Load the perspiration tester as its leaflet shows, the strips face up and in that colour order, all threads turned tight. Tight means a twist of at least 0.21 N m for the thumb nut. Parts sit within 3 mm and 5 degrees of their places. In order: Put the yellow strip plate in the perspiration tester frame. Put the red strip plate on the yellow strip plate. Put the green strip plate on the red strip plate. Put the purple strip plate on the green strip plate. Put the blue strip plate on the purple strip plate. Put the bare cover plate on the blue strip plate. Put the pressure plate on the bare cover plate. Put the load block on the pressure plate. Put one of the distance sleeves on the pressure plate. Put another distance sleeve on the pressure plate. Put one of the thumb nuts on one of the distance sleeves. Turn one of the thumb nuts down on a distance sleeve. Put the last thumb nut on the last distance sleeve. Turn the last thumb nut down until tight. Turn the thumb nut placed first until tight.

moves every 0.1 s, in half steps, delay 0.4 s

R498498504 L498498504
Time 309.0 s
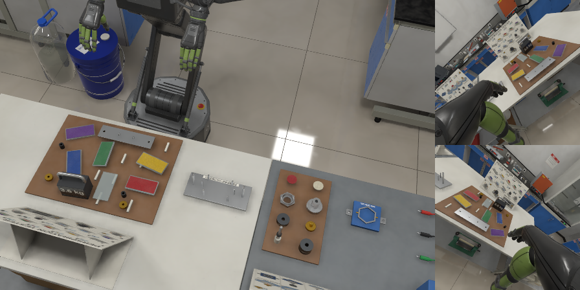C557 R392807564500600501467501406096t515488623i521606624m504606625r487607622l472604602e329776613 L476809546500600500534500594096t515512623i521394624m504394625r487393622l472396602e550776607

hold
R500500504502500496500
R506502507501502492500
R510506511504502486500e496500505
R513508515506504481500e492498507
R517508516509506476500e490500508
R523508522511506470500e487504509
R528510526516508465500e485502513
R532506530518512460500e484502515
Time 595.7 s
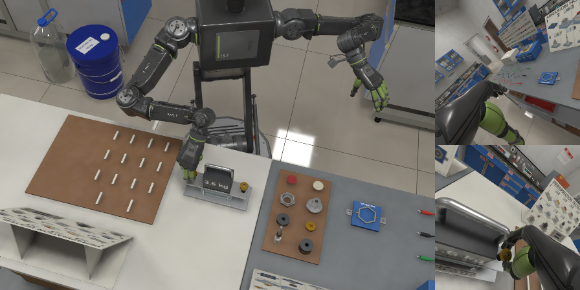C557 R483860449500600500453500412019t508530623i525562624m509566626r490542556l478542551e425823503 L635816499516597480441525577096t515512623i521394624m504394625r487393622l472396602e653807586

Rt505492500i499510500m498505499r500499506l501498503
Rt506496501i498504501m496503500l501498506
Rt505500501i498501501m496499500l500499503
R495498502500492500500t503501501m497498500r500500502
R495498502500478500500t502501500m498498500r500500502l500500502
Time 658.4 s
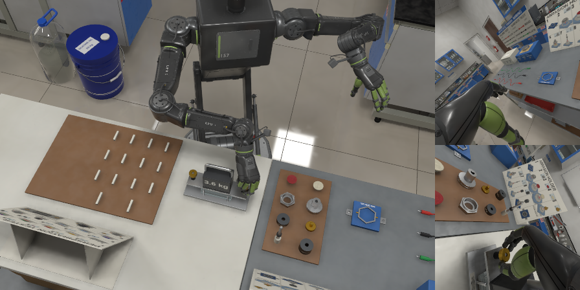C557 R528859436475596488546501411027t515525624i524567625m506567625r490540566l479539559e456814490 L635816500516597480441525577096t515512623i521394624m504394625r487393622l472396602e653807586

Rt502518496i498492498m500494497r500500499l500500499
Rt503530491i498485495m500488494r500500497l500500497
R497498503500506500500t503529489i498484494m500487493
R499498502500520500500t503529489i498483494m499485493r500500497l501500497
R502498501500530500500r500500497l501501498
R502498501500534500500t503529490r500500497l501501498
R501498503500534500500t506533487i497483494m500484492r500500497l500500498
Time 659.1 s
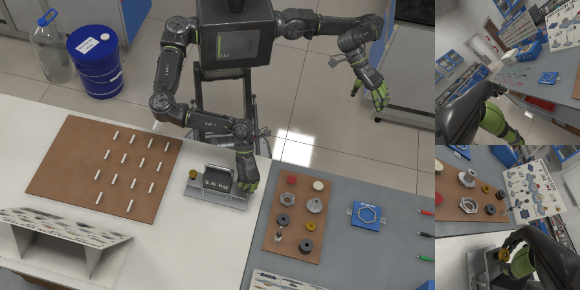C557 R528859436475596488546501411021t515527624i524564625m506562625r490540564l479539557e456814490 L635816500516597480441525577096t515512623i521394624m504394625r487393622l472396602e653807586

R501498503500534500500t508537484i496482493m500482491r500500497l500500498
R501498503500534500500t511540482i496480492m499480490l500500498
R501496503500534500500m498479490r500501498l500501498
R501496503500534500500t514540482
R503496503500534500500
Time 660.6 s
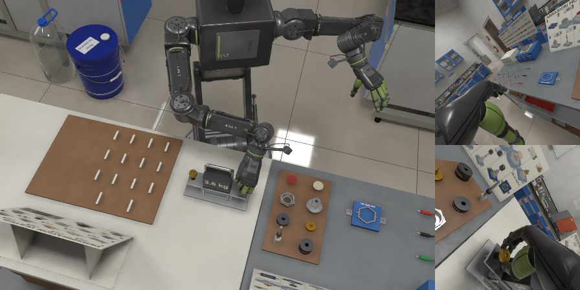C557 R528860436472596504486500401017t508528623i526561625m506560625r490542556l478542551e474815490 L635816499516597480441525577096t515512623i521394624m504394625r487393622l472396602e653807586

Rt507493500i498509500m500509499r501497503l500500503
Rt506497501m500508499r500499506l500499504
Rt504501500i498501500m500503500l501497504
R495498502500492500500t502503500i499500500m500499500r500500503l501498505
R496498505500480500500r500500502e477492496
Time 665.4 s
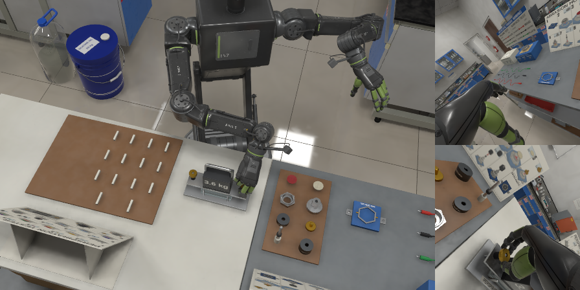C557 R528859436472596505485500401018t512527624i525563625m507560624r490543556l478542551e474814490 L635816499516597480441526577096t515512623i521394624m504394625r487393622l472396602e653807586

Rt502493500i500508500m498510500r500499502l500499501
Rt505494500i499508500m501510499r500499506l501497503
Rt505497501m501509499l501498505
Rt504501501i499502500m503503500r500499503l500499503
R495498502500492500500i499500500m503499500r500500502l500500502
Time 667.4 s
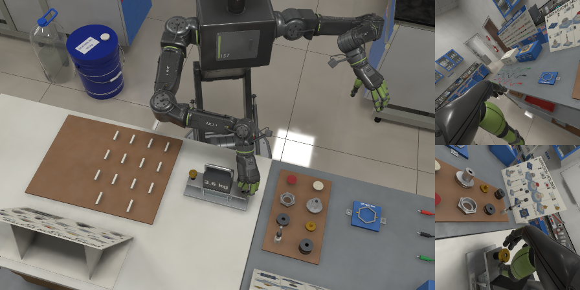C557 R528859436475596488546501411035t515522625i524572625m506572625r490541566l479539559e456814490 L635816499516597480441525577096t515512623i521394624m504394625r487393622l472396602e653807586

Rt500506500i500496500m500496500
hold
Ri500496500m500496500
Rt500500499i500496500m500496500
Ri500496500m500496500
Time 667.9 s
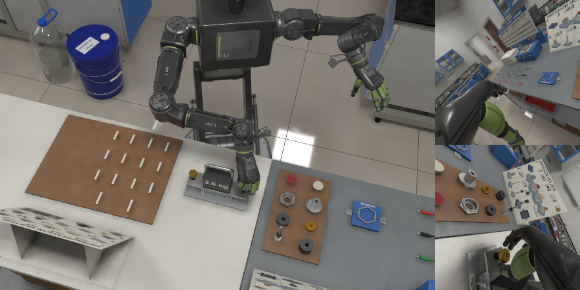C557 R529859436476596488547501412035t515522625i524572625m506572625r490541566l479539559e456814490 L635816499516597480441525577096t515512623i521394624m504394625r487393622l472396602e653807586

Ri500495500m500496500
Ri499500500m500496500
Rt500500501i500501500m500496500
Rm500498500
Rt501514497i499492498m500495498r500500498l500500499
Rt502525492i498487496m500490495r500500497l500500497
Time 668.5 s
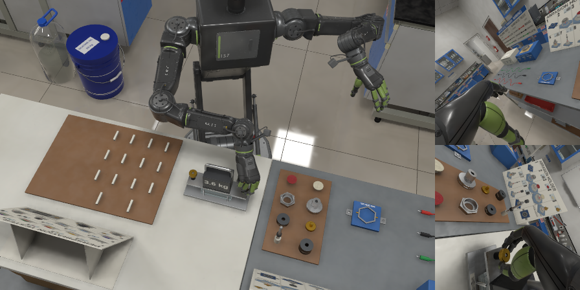C557 R529859436476596488547501412025t515523624i524565625m506563625r490541566l479539559e456814490 L635816499516597480441525577096t515512623i521394624m504394625r487393622l472396602e653807586

Rt502521494l501500497
R499498502500508500500t503523492i498487496m499489495r500500497
R499498502500520500500t503527490i498485495m499487494r500500497l501501497
R500496500500530500500
R502496501500534500500t505531488i498484494m499485493r500500497l500500498
R502496501500534500500t507535486i497483494m499484492l500500498
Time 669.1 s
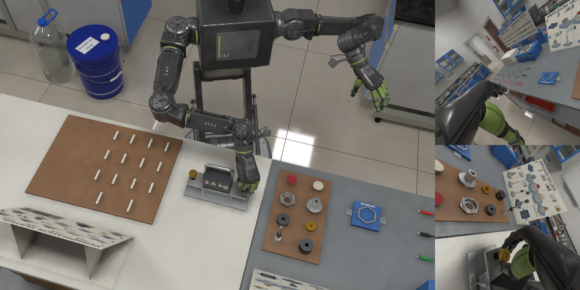C557 R528859436476596488546501411022t514526624i523564625m507562625r490541563l479539557e455814490 L635816499516597480441525577096t515512623i521394624m504394625r487393622l472396602e653807586

R502496501500534500500t510538483i497482493m499482491r500501497l500500498
R502496501500534500500l500501498
R504496502499534502500t513538483r500501498
R504494502499536502500t514538483i496482493m502484492r500501498l500501499
R504494502500536500500
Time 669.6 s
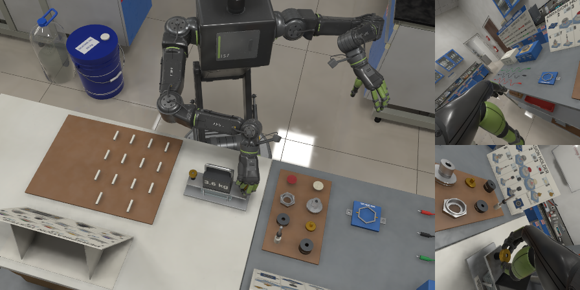C557 R529860436474596495520501402019t509527624i524562624m505561624r490540559l479540553e463815490 L635816499516597480441525577096t515512623i521394624m504394625r487393622l472396602e653807586

R505494502500526500500t516538483r500501499l500501499
R507494503500512500500
hold
Rt518538482m498483491
hold
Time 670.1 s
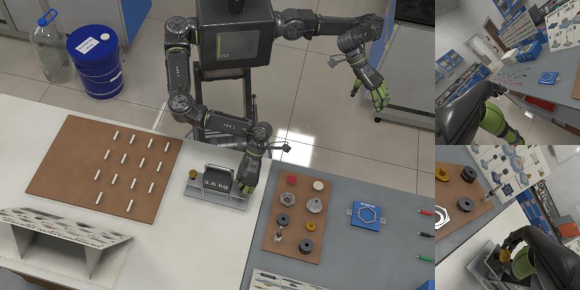C557 R528860436473596503489500401018t507527623i525561624m507561624r490542556l478541551e472815490 L635816499516597480441525577096t515512623i521394624m504394625r487393622l472396602e653807586

Rt510521494i498491497m499491496
Rt499500500i500499500m502500500
Rt499498500i500502500m502502500
R505496502t500496500i500504500m501504500
Rt503493500i500509500m501507500r500499502l500499501
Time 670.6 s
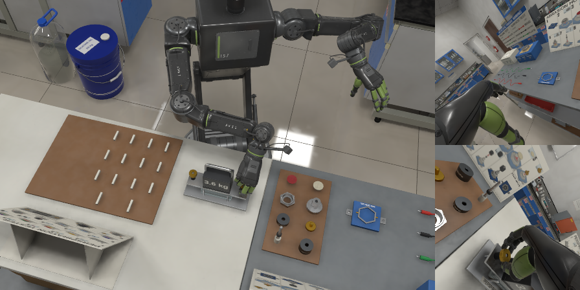C557 R529860436472596504486500401019t509527623i525562625m505561624r490542556l478542551e474815490 L635816499516597480441525577096t515512623i521394624m504394625r487393622l472396602e653807586

Rt506494500i500507500m500507499r500499504l501498505
Rt506498501i499505501m500506500l500499504
Rm499502500r500499506l501498504
R495498502500494500500t502502500l500499504
R497498503500480500500t502502500r500499505l501499504e479494497
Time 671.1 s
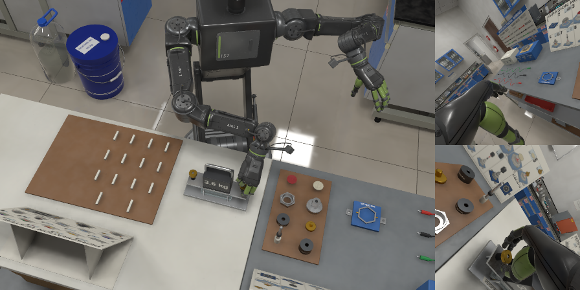C557 R530859436473596504486500401032t509521624i525569625m507569625r490542557l478541551e475815490 L636816500516597480441525577096t515512623i521394624m504394625r487393622l472396602e653807586

R496498505500470500500r500500502
R496496505501466498500r500500502
R494498504501466498500
R495498502500466500500
R497498503500466500500
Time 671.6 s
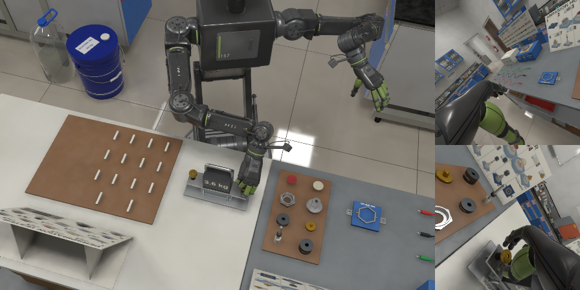C557 R530859436472596501496500400035t514521624i524572626m506572625r490540565l479539558e473814490 L635816499516597480441525577096t515512623i521394624m504394625r487393622l472396602e653806586

R497498503500468500500
R495498502500468500500
R495498502501466498500
R495498502501472498500
hold
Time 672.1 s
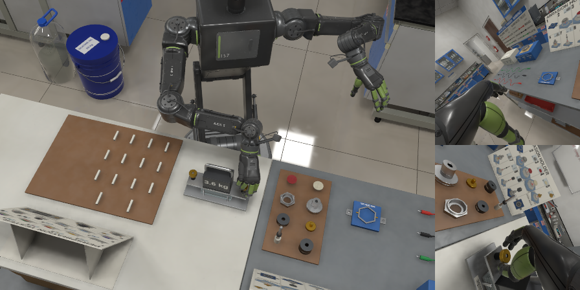C557 R529859436473596493527501404035t515522624i524572626m506572625r490540566l479539559e463815490 L635816499516597480441525577096t515512623i521394624m504394625r487393622l472396602e653807586

hold
R499496502
hold
R499496502498500499500
Rt500505500i500494500m500496501
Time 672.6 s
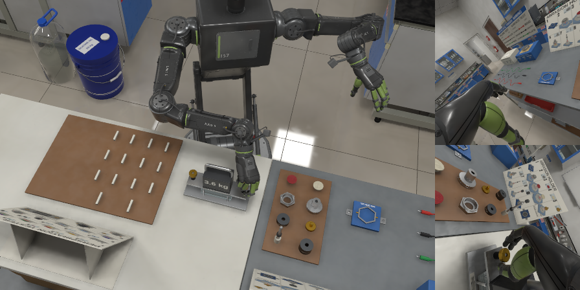C557 R528859436476596488547501412035t515522624i524572626m506572625r490540566l479539559e456815490 L635816499516597480441525577096t515512623i521394624m504394625r487393622l472396602e653807586

hold
Ri500494500m500495500
Rt500499500i500494500m500494500
R497498501i500494500m500494500
Ri500498500m500495500
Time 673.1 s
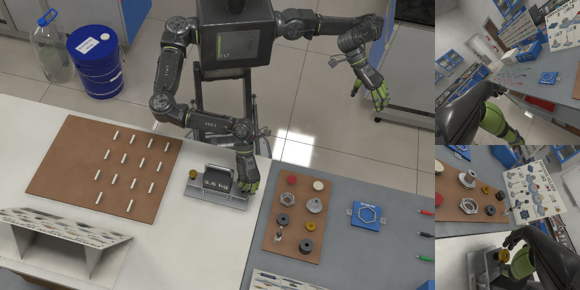C557 R529859436476596488547500412031t515523624i524569626m506570625r490540566l479539559e456815490 L635816499516597480441525577096t515512623i521394624m504394625r487393622l472396602e653807586

Rm500494500
Ri499500499m500497500
Rt501517497i498489497m500493497r500500499
Rt503530491i497482494m499487493r500500497l500500498
R497500503500502500500t504541482i496476491m499480489
R499498502500514500500t503534486i497480492m499484491r500500497l501500497
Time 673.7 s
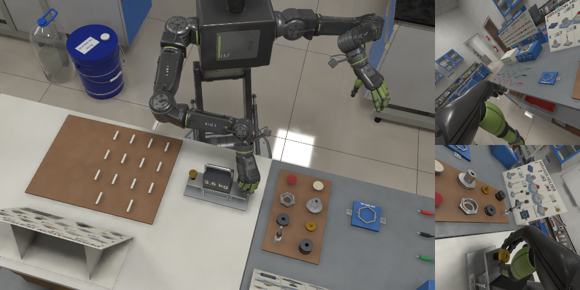C557 R529859436476596488547500412025t515522625i524564626m506562626r490540566l479539559e456815490 L635816499516597480441525577096t515512623i521394624m504394625r487393622l472396602e653807586

R499498502500526500500t502528490i498482494m499487493r500500497e528492495
R501498503500532500500t503532488i497480493m498484492l501501497
R501498503500534500500t505531488i496482493m499485492r499500497
R501498503500536500500t507532487i496482493m499484492l500500498
R499498502502534501500t510536485i496481492m498482491r500500497l500500498
R501498503502534501500t512540482i495480491m499480490
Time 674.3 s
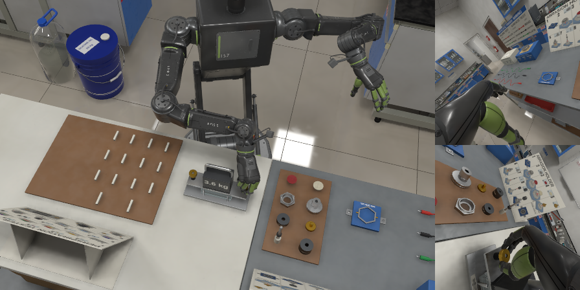C557 R529859436475596490538500408020t514526624i525562626m506561625r491540562l480539556e458815490 L635816499516597480441525577096t515512623i521394624m504394625r487393622l472396602e653807586

R501496503501534503500r500501498
R501496503500536500500t514540482l500501499
R506498507500532500500t515541481r499501499
R506496507502520501500
R506496507t518541481m494479489r500501499l500501499
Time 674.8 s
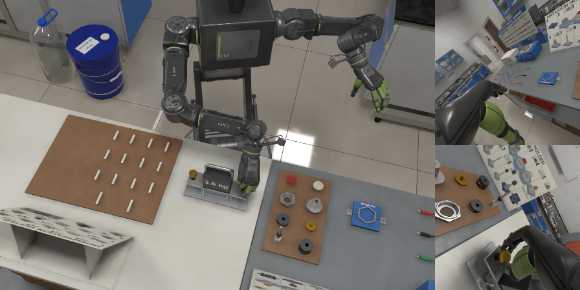C557 R529859436473596498508501400020t509526624i525560625m507562625r490540558l479539553e467815490 L635816499516597480441525577096t515512623i521394624m504394625r487393622l472396602e653807586

hold
hold
Rt514531489i498483494m502487494r500501499
Rt504511498i499493498m503497499r499500500
Rt499498500i499500500m501503501r500499500
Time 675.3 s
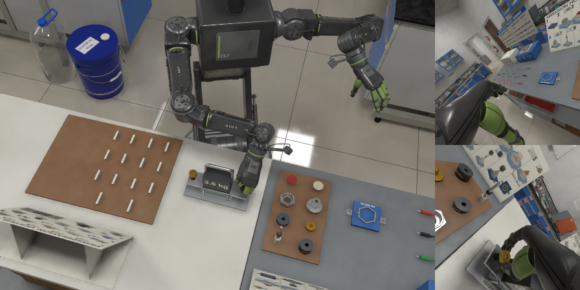C557 R529859436472596504486500401020t508526624i523560625m509562625r490541557l479541552e474814490 L635816499516597480441525577096t515512623i521394624m504394625r487393622l472396602e653807586

Rt499496500i499502500m500504500
Rt500495500i499504500m501505500
Rt503493500i500509499m501509499r500499502l501498502
Rt505497500i500509499m502509499r500499506l500498505
Rt505500500i501505499r500500505l500499504
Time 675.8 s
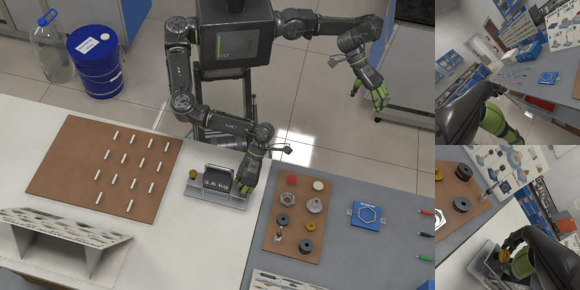C557 R529859436472596504486500401021t509526624i524563626m504561625r490542556l478541551e475814490 L635816499516597480441525577096t515512623i521394624m504394625r487393622l472396602e653807586

R495498502498498499500i501501500m501501500r500500504l500500503
R497498503498486499500
R497498503500474500500r500500502l500500502
R495498502500468500500r500500502e464494497
R495498502500466500500r500500502l500500502
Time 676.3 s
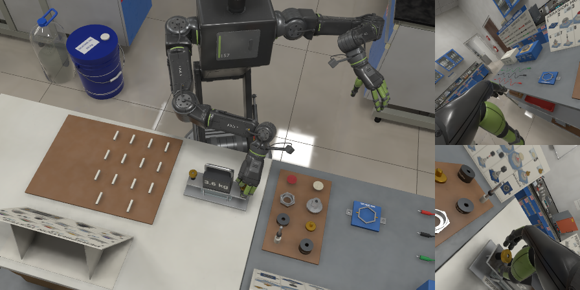C557 R530859436472596505486501401038t513519624i523573625m506574625r490540561l478539555e475814490 L635816500516597480441525577096t515512623i521394624m504394625r487393622l472396602e653807586

R495496502501466498500r500500502
R496498505501466498500l501500502
R495498502500466500500
R495498502500466500500
R497498503501466498500
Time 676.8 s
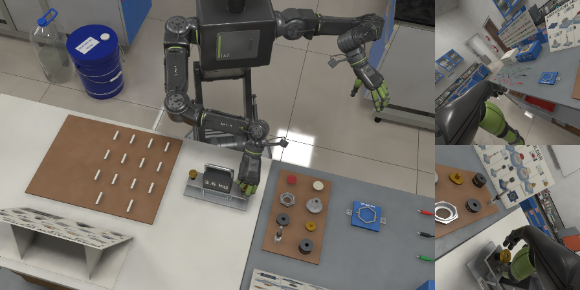C557 R529859436472596498508500400036t514521624i524572625m506572625r490540564l478539558e468814489 L635816500516597480441525577096t515512623i521394624m504394625r487393622l472396602e653807586

R497498503501470498500
R495498502498482499500
hold
R497498501500498500500
hold
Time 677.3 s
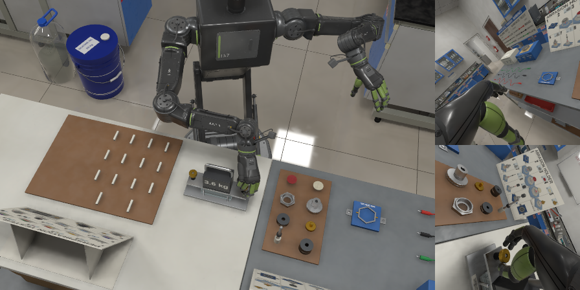C557 R529859436474596490539501408036t514521624i524572625m506572625r490540566l479539559e458815490 L635816499516597480441525577096t515512623i521394624m504394625r487393622l472396602e653807586

hold
Rt501504500i500496500m500496500
hold
Ri500496500m500496500
Rt500498500i500496500m500496500
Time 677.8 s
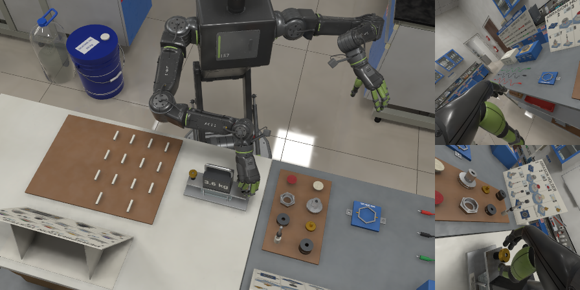C557 R529859436475596488547501412036t514521624i524572625m506572625r490540566l479539559e456815490 L635816499516597480441525577096t515512623i521394624m504394625r487393622l472396602e653807586

Ri500496500m500496500
Ri500496500m500496500
Ri500496500m500496500
Ri500495500m500496500
Ri499501500m500495500
Rt501504500i499498499m500499499
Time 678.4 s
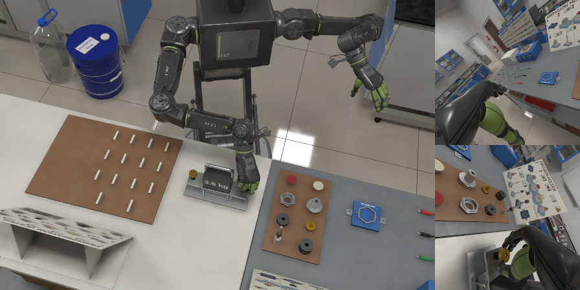C557 R529859436476596488547501412028t515522624i524565625m506565625r490540566l479539559e456815490 L635816499516597480441525577096t515512623i521394624m504394625r487393622l472396602e653807586

Rt502517496i498492497m500493496r500500498l500500498
Rt503531490i498484495m499487493r500500497
R498498504500502500500t503530489i498484494m499486493l501500497
R501496503500514500500t503527492i498484495m499487495r500500497
R501496503500528500500r500500497l501501498
R501496503500534500500t505528490i497483494m500487494l500500498
R503498503500534500500t506532488i496482493m500485493r500500497l500500498
R503498503500534500500t509536485i496480492m499483491l500500498e538496498
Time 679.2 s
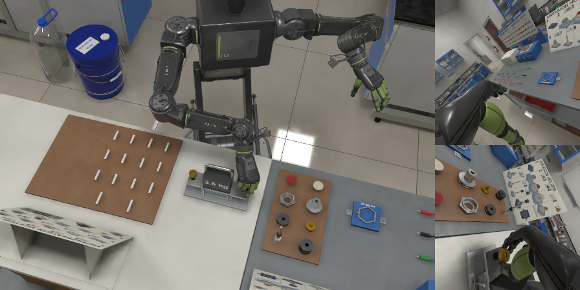C557 R528859436475596488546501411021t514526623i524563625m506561624r490540563l479539557e456815490 L635816499516597480441525577096t515512623i521394624m504394625r487393622l472396602e653807586

R503496503500534500500t511538484m499482491r500501497l500501498
R503496503500534500500l500501498
R503496503500536500500t513538483
R505498504502536501500t514539483m497481490r499501499l500501499
R505498504502532501500
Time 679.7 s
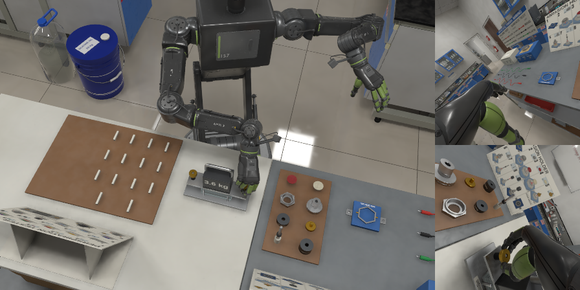C557 R529860436473596495520500402019t509526623i525561625m506561625r491540559l479540554e464815490 L635816499516597480441525577096t515512623i521394624m504394625r487393622l472396602e653807586

R505498504500520500500
Rt517538482m496479489r500501499l500500499
hold
hold
Rt515530490i495487495m495482492
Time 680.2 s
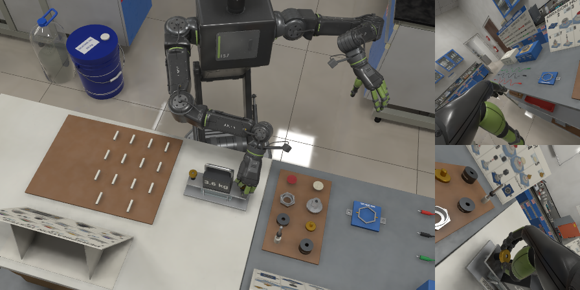C557 R529859436472596503489500401019t508526623i526559624m509562625r490542557l478541552e473815490 L635816499516597480441525577096t515512623i521394624m504394625r487393622l472396602e653807586

Rt505511498i498495499m498494498
R503498503503502499500t500499500i500501500m501501500
Rt499497500i501503500m502503500
Rt500496499i501505499m502504499
Rt504493500i501512500m499508499r500499504l501498502
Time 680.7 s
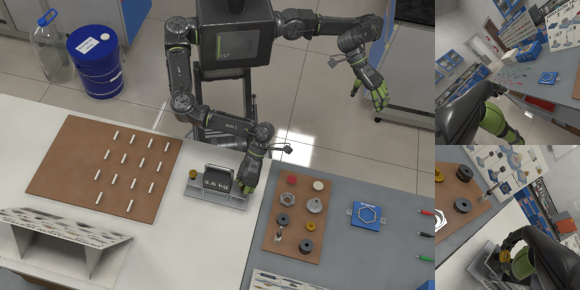C557 R529859436472596503487500401019t508526623i526559624m509563625r490542556l478541551e474815490 L635816499516597480441525577096t515512623i521394624m504394625r487393622l472396602e653807586

Rt506497501i498510501m499508499l501498505
R497498503t505500501m497505500r500499507l500499504
R497498503500498500500t503502501m497500501r500499505l500499503
R497498503500484500500t502502500i499500500r500499505l500500504
R497498503500470500500m499498500r500500502e469496497
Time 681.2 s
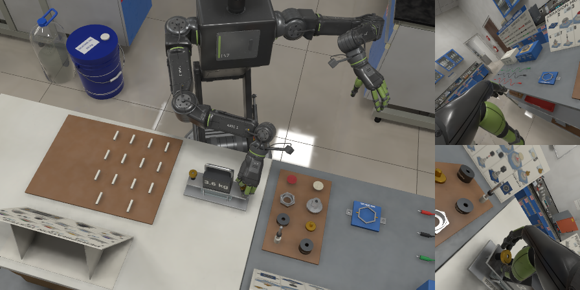C557 R530859436473596505486501401031t509521623i527565624m510569625r490542557l478541551e475815490 L635816500516597480441525577096t515512623i521394624m504394625r487393622l472396602e653807586

R494498504498462499500r500500502
R494496504498460499500l500500502
R494498504500462500500
R497498503501462498500
R497498503501462498500
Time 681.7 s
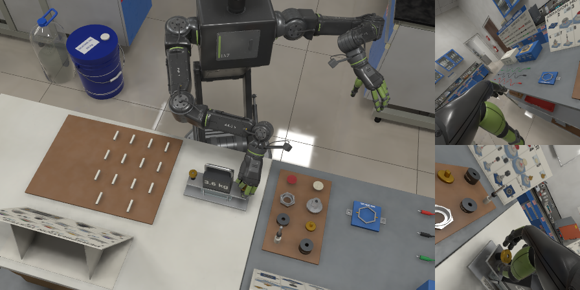C557 R530860436472596502497501400036t514521624i524572625m506573626r490540565l478539558e471814490 L635816500516597480441525577096t515512623i521394624m504394625r487393622l472396602e653807586

R495498502500460500500
R495498502500460500500
R495496502501464498500e468494503
R497496503501478498500
hold
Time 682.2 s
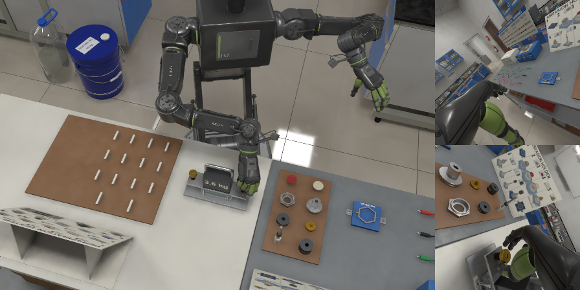C557 R529859436474596492533501405035t515522624i524572625m506572625r490540566l478539560e460815490 L635816499516597480441525577096t515512623i521394624m504394625r487393622l472396602e653807586

hold
hold
Rt500504500i500495500m500495500
hold
Rt500504500i500495500m500495500
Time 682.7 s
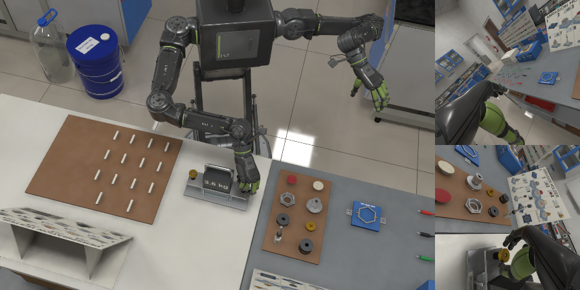C557 R529859436477596486555501417035t515522624i524572625m506572625r490540566l478539560e453814490 L635816499516597480441525577096t515512623i521394624m504394625r487393622l472396602e653807586

Rt500499500i500495500m500495500
R497498501t500498500i500495500m500495500
Ri500495500m500495500
Ri499500500m500495500
Rt500502500i499498500m500499500
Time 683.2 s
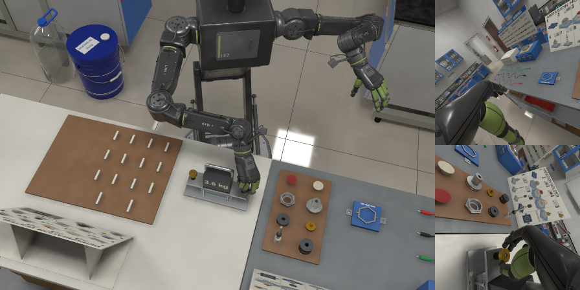C557 R529859436477596486555501416028t515524624i524567625m506567625r490540566l478539560e453814490 L635816499516597480441525577096t515512623i521394624m504394625r487393622l472396602e653807586

Rt502517496i498491497m500493496r500500499l501500498
Rt503531490i498484494m499487493r500500497
R497498503500502500500i498484494l501500497
R499498502500516500500t503529490i498483494m499486494r500500497
R501498503500530500500t503527491i497484494m500488494r500500497l501500497
R501498503500536500500r500500497
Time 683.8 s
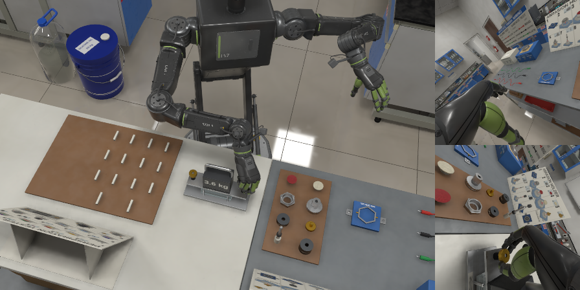C557 R529859436477596486555501416022t515525624i524564626m506562625r490540565l479539559e453814490 L635816499516597480441525577096t515512623i521394624m504394625r487393622l472396602e653807586

R501498503500538500500t506531488i497483494m499486493r500500497l500500498
R501496503500538500500t508535486i497482493m499483492r500500497l500500498
R503496503499538502500t511538483i496481492m499481491l500500498
R503496503499538502500r500501498l500501498
R505496504500538500500t514538483
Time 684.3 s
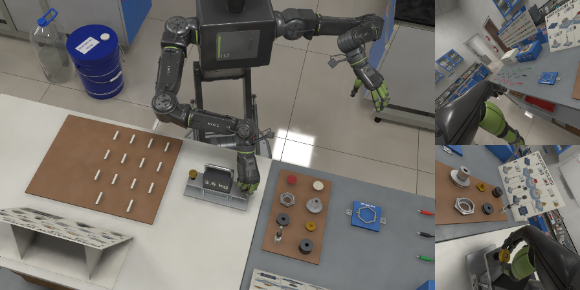C557 R529860436475596491536501407021t511526624i524562625m507562625r490540561l479539555e458815490 L635816499516597480441525577096t515512623i521394624m504394625r487393622l472396602e653807586

R505496504500538500500t516538483r499501498l500501499
R505496504500540500500
R507496503502540501500e553488504
R507496503502536501500t518538483i498480492r500502499l500501499
R506496505500522500500
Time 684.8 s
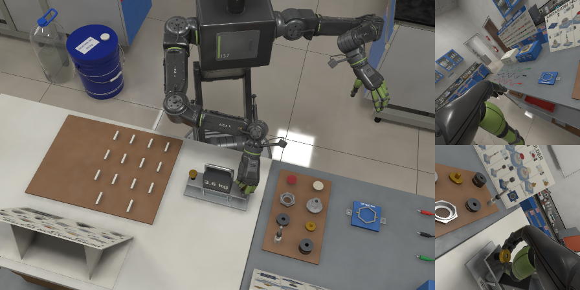C557 R529860436473596500502500400019t507527623i523562625m507561624r491541558l479540552e468815490 L635816499516597480441525577096t515512623i521394624m504394625r487393622l472396602e653807586

R508496506501508498500
Rt519538482
hold
Rt516530489i496485494m498485493
Rt505511498i498495498m499495498
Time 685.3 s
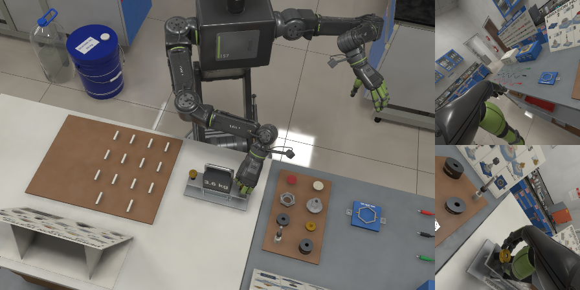C557 R528860436473596507475500403019t507527623i525561625m507561625r490543556l478542551e478814490 L635816499516597480441525577096t515512623i521394624m504394625r487393622l472396602e653807586

R509496504t500499500i500501500m501501500
R509496504t500497500i501503500m501503500
Rt501495500i501505500m501504500
Rt505493500i500509500m500507499r500500503l500499504
Rt506496501i499507501m500506499r500499504l500499503
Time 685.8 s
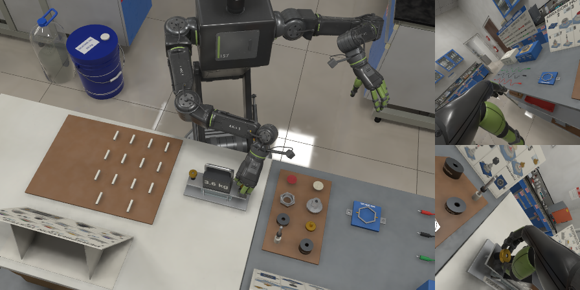C557 R529860436473596507475500403020t506526623i524562625m506562625r490543556l478542551e478814490 L635816499516597480441525577096t515512623i521394624m504394625r487393622l472396602e653807586

Rt506499501m500506500r500498507l501498506
R495496502500498500500t504502501m500502501r500499504l500499503
R495496502500486500500i499500500m500499501r500501503l500500503
R497498503500470500500m500498500r500500502l500500502
R496498505500464500500
